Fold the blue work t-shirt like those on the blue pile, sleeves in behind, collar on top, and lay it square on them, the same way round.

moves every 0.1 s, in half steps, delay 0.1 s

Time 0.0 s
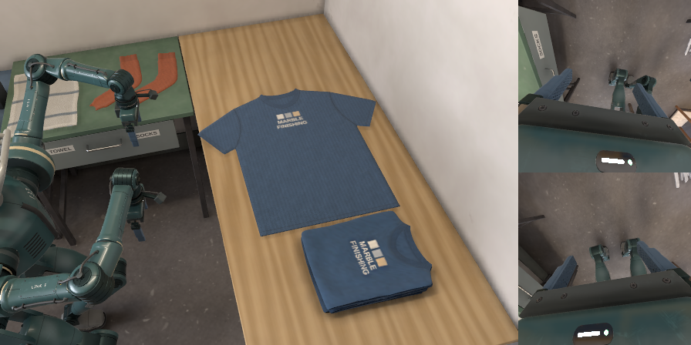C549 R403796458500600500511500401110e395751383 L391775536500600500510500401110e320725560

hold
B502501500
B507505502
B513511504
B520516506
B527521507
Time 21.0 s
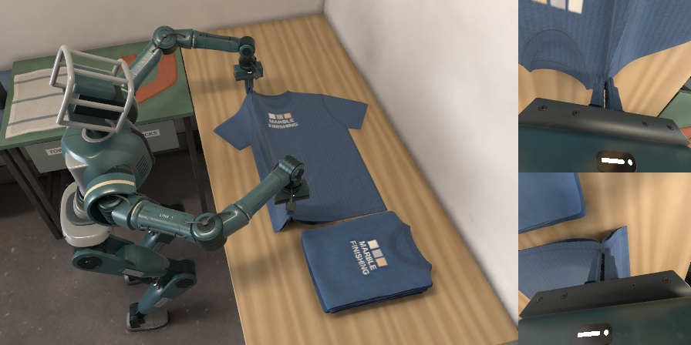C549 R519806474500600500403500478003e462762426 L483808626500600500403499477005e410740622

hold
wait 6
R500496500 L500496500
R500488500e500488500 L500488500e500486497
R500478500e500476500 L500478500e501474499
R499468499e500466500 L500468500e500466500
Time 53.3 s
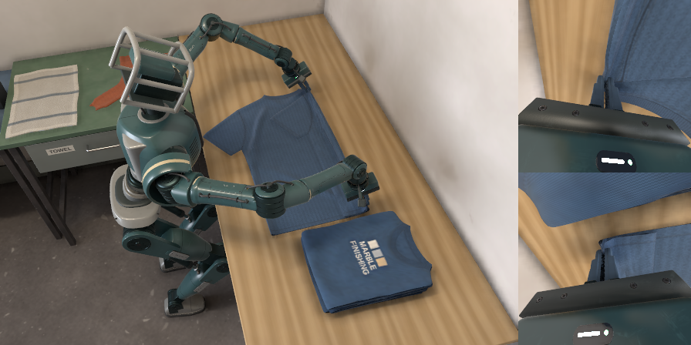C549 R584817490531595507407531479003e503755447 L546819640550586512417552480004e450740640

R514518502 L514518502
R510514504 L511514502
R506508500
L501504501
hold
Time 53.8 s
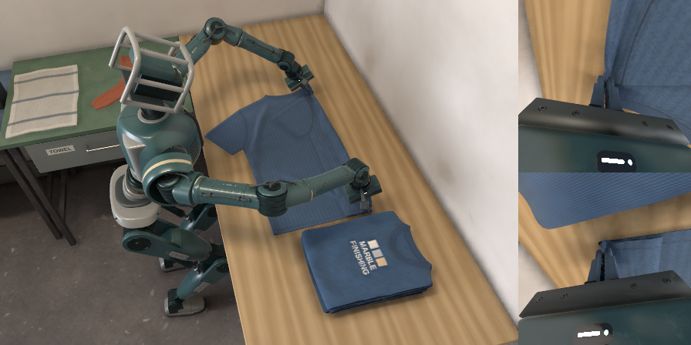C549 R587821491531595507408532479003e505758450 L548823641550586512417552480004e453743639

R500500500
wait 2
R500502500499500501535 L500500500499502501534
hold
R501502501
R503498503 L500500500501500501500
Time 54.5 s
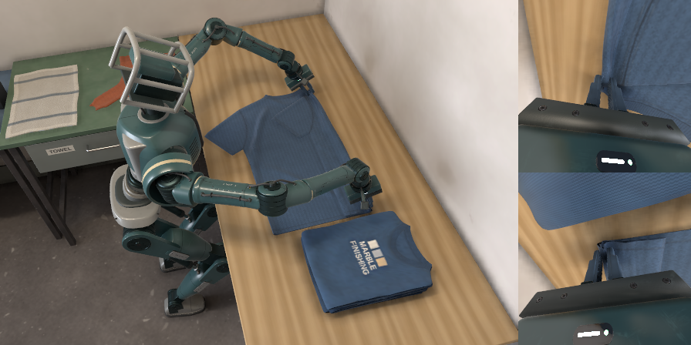C549 R587821490530595507407531479015e505758451 L548823641550586511416551480018e453744639

R504498504 L501502501
R506496503 L504504501
R507494501 L507502501
R509488503 L509496503
R509482503 L509486503
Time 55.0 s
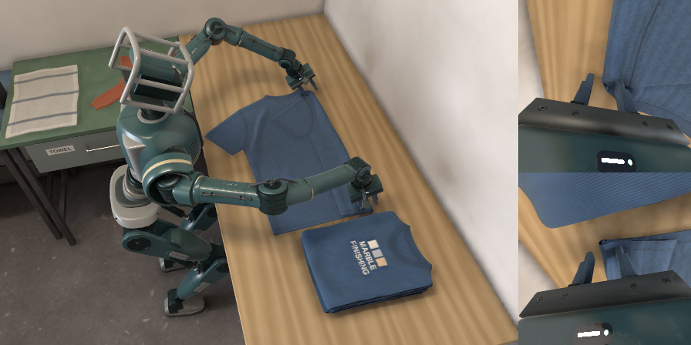C549 R588820491531595507407531479038e505758452 L549821641550586511416551480038e454744639

R509472503 L507474501
R504458501 L504458498
R500446500 L499446499
R491442497 L491440497
R484446496 L486444498
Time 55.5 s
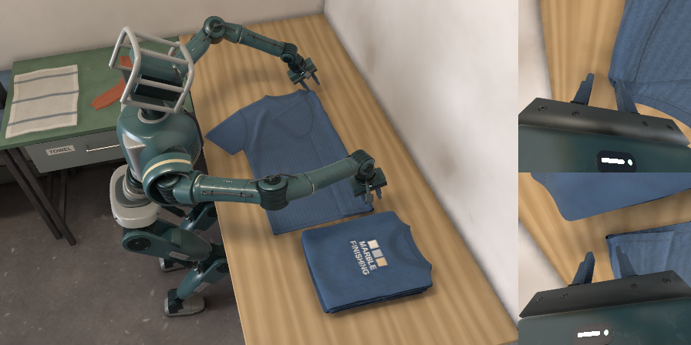C549 R589810491531595507408531478038e505753453 L550812641550586512416551481038e451739639

R489464498 L490466499
L496488499
hold
hold
hold
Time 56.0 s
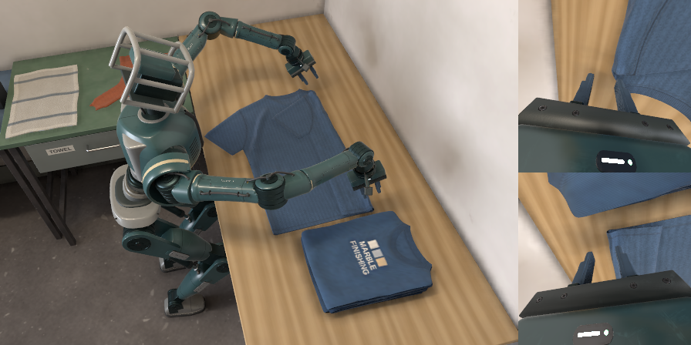C549 R588804491531595507408531478038e504751452 L549805641550586512416551481038e449737639

R500494500e500490503 L500496500
R500486500e499482501 L500486500e500484497
R500474500e500472500 L500474500e500470497
R500466500e500464500 L500464500e501462499
R500456500e500458500 L500456500e500458500
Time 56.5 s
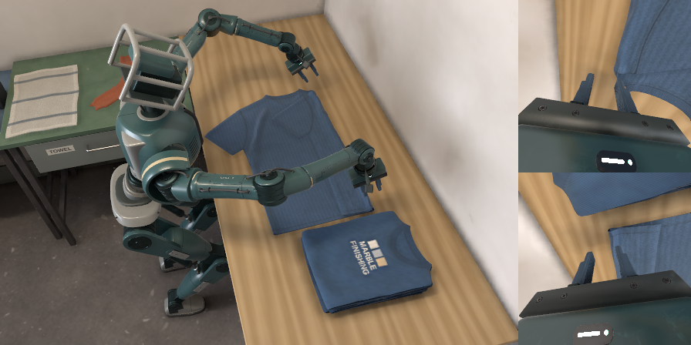C549 R588800491531595507408531478038e504747452 L549801641550586512416551480038e449734639

R500448500e499454501 L500450500e497456500
R500448500e499454501 L500448500e497456500
R500456500e500458500 L501454501e500458500
R500460500e500460500 L501458501e500458500
R500458500e500458500 L500460500e500458500
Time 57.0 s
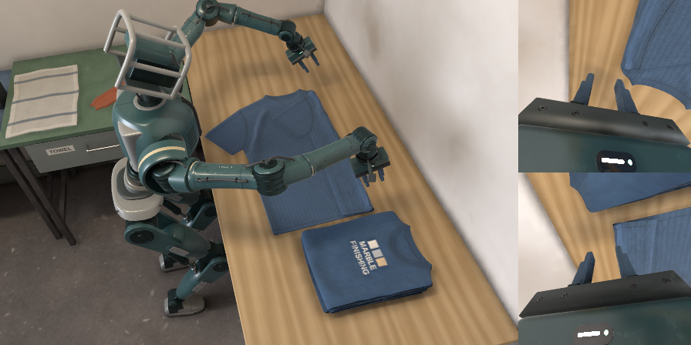C549 R588787491531595507408531478038e504736452 L549789641550586512416551480038e449723639

R500460500e500460500 L499460499e500458500
R500458500e500458500 L500458500e500458500
R500462500e500458500 L500460500e500458500
R500458500e500458500 L500458500e500458500
R500460500e500460500 L500460500e500458500
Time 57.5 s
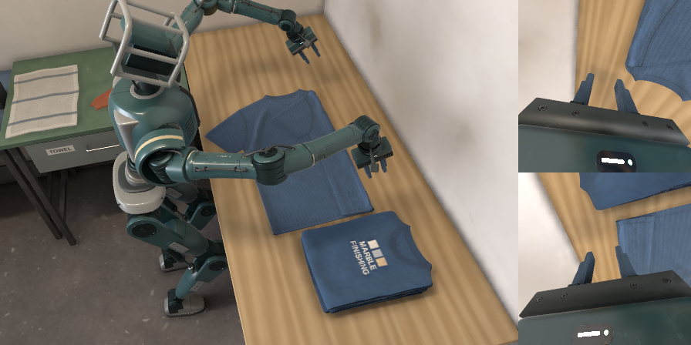C549 R588777491531595507408531478038e504725452 L549778641550586512416551480038e449712639

R500458500e500458500 L500458500e500458500
R500460500e500458500 L500460500e500458500
R500458500e500458500 L500460500e500458500
R500460500e500460500 L500460500e500460500
R500460500e500460500 L500460500e500460500
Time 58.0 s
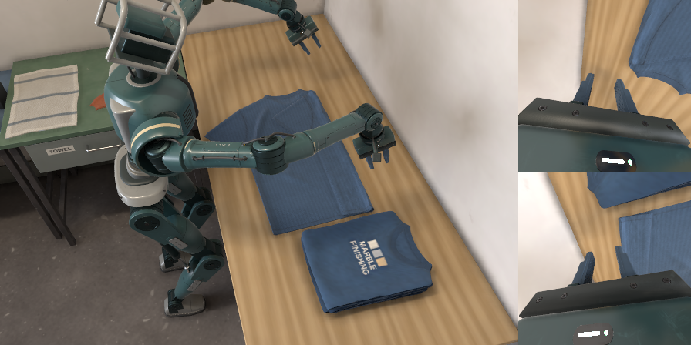C549 R587765491531595507408531478038e504714452 L549767641550586512416551480038e449700639

R500460500e500460500 L500460500e500460500
R500458500e500458500 L500458500e500458500
R500458500e500458500 L500458500e500458500
R500458500e500458500 L500458500e500458500
R500462500e500460500 L500462500e500460500
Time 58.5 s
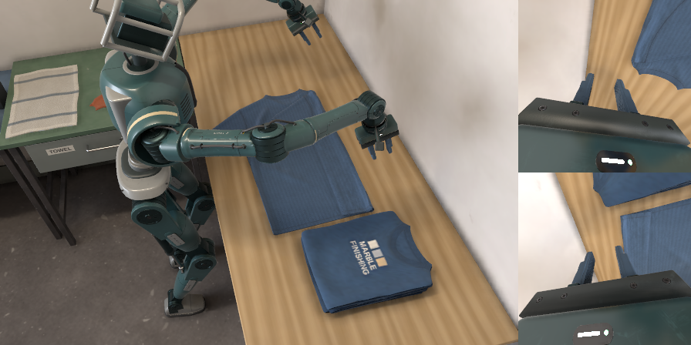C549 R587754491531595507408531478038e504703452 L549756641550586512416551480038e449690639

R500468500e501464499 L500468500e501462501
R500478500e501472499 L500478500e503470500
Re500484500 Le501484501
hold
hold
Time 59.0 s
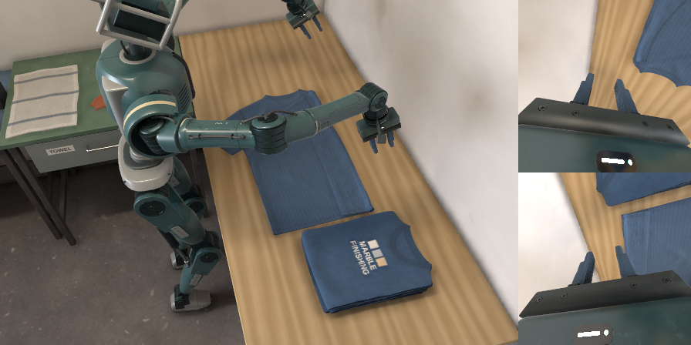C549 R587749491531595507408531478038e504695452 L549750641550586512416551481038e450681639

hold
R500496500
hold
L499498501
L493500507
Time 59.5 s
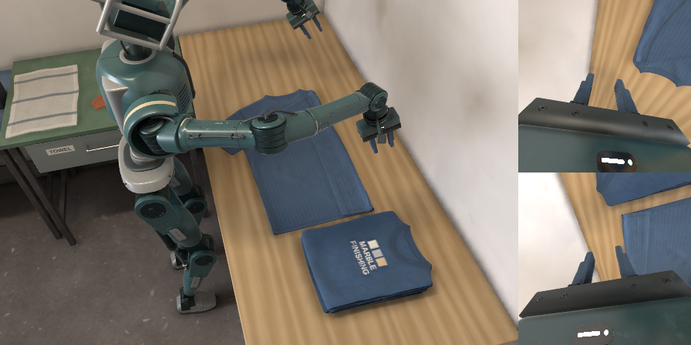C549 R588749491531595507408531478038e504695452 L549750641550586512416551480038e449681639

L485504516501498501500
L475510526503498503500e483494509
L461514535502496504500e475488512
L450516544502494507500e468488517
L438522549502494507500e461490521
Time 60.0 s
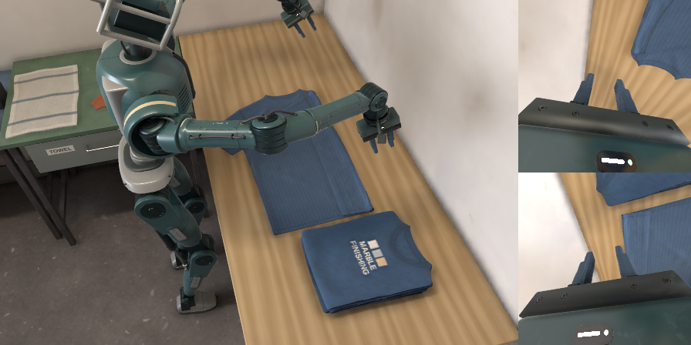C549 R588749491531595507408531478038e504695452 L542752647547587514415549479038e446680641

L425530553500492508500e454492525
L414538551499492510500e447492527
L400546548496492513500e441494527
L388556540493490513500e436500527
L381564528488490513500e432506529
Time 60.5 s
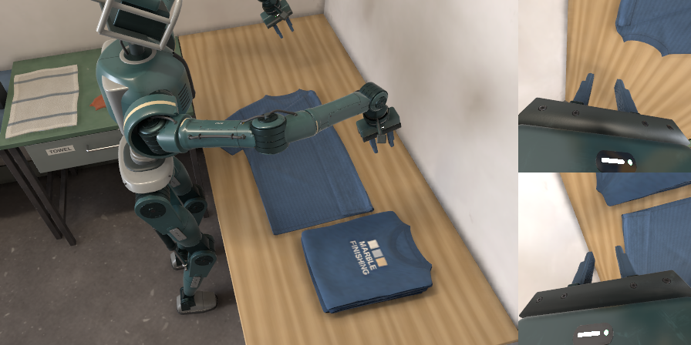C549 R588749491531595507408531478038e504695452 L519762659538591515413541473038e433678647

L373572509483490515500e429510529
L365580488478490515500e424518528
L363584464475490515500e423526526
L367582440471492514500e423536524
L372580420466492515500e424544522
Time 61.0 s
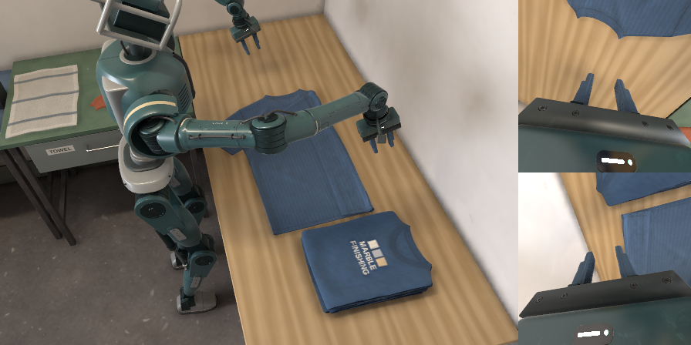C549 R588748491531595507408531478038e504695452 L485782656526596500412524459038e413682655

L378576407467490518500e426560521
L388568397468492519500e433570516
L401562393471494522500e441578513
L418554395477496522500e454588508
L435548403484500523500e468596505
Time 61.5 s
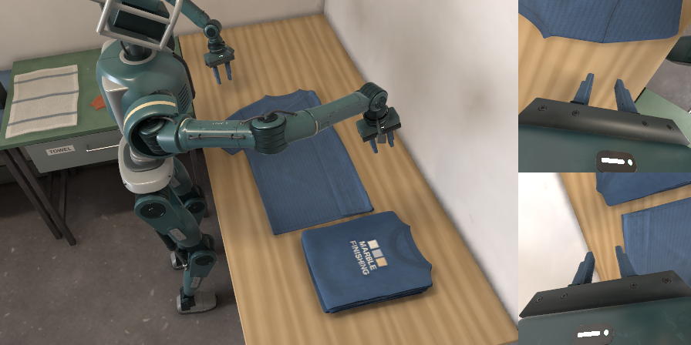C549 R587748491531595507408531478038e504695452 L456800629512596474414497449038e395697659

L451540410491504521500
Re500498500 L465534415495508520500e501590499
L476528417499510516500e514590494
L492520424503514511500e529584492
L494516428507516510500e539576490
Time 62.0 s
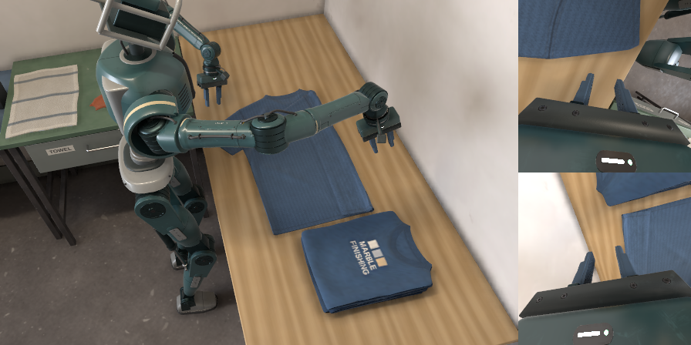C549 R588748491531595507408531478038e504695452 L447809606495595468413480455038e391721659

L504508438511516505500e549564489
L510502443516516501500e555558486
L516498451517516497500e558548486
L519496460517516494500e558538486
L519492468515516492500e558528486
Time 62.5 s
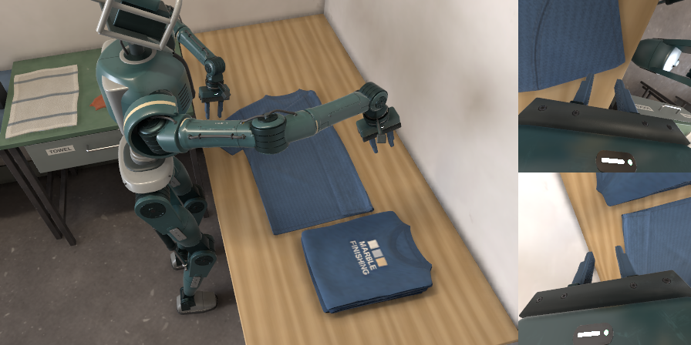C549 R588748491531595507408531478038e504695452 L449811590489598481407483466038e404738656

L519490474517512491500e553520487
L519490480515510490500e549516486
L519490482514510491500e545512487
L517490488511508491500e536508488
L514490491510506493500e531504491
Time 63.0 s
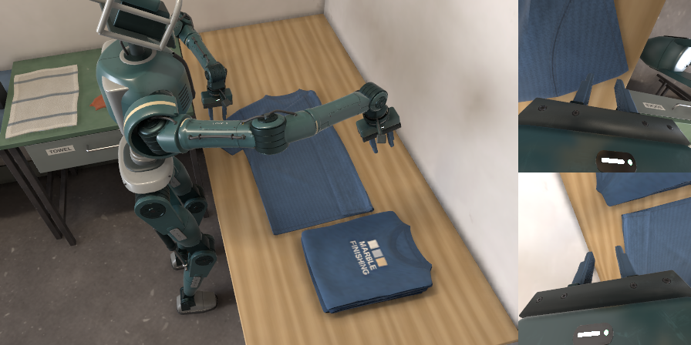C549 R587748491531595507408531478038e504695452 L454808584496600495403495475038e418744652

L510494495508504494500e522502494
L507496496504502496500
hold
hold
R484512496500500503508
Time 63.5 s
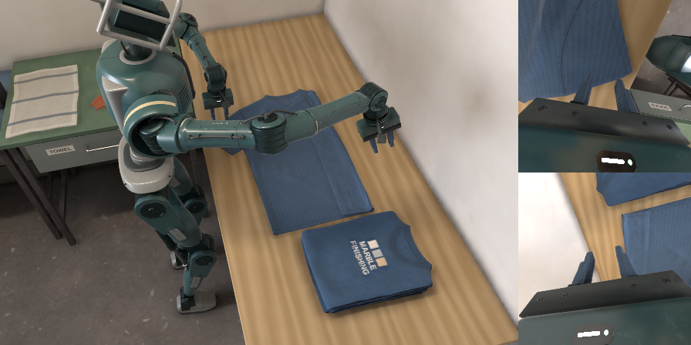C549 R588748491531595507408531478038e504695452 L456807583500600500403500477038e423744651

R467526491
R454534487499500504500
R449538487499500507500
R446542487499500507500
R442546486499500507500
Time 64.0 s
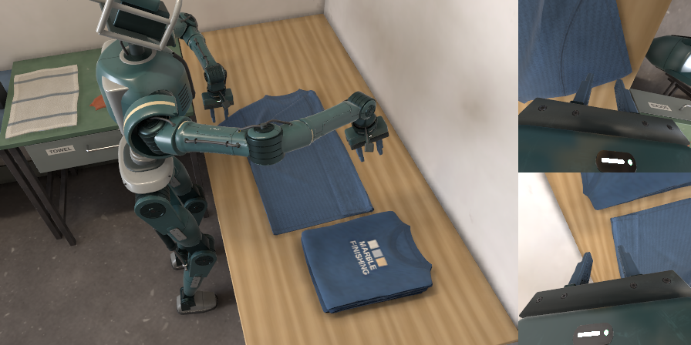C549 R578756488527596506406527478046e501695444 L456807583500600500403500477038e423744651

R434550482499500507500
R432552482499500510500
R429554482499500510500
R426556482497500509500e478508462
R423560480497500509500e478508465
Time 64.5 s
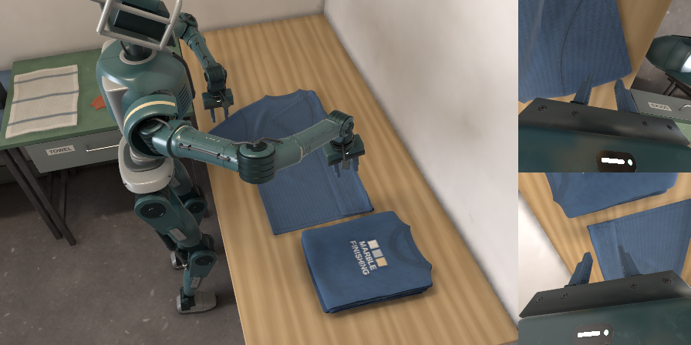C549 R560770483520598505405521478046e496698432 L456807583500600500403500477038e423744651

R423558482499500510500
R422558481499500510500
R422558481499500510500
R423560480499500510500
R424558481497500509500e478532471
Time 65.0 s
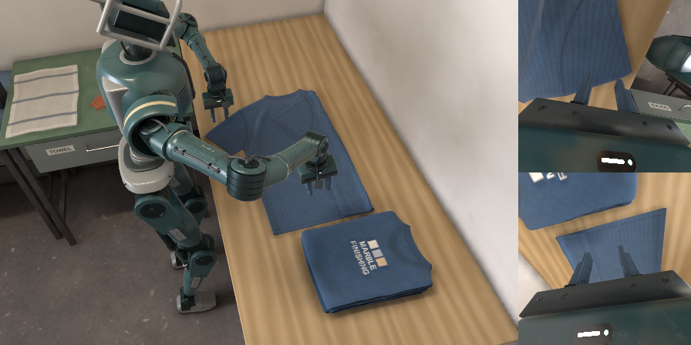C549 R540785478512599503403512478046e490702422 L456807583500600500403500477038e423745651

R427556481497500509500e475534468
R432552482497500509500
R433550484500500508500e478530479
R436548484499500507500e478530479
R443542485499500507500
